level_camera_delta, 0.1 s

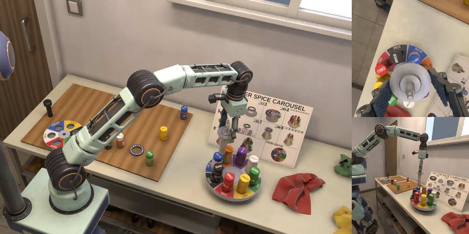R 264 1001 998, -1 100 -2, -32 1 95, 70. Base. Camera 1302, 4 68 73, 100 -6 0

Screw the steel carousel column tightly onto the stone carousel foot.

R537522475501494500492 B500500500
